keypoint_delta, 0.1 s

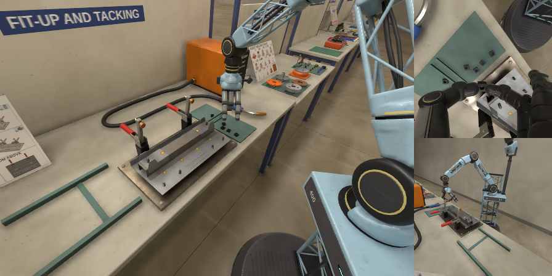R 130 485 821, 2 99 -11, 5 -11 -99, 11, tips 0 -20 158, 30 103 173, 0 15 160, -30 103 173. Base. Camera 1433, 3 64 77, 100 -5 0

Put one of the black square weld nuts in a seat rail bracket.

R468488474498499489486502513t500505497i500497502m500493497r500495502 B500500500
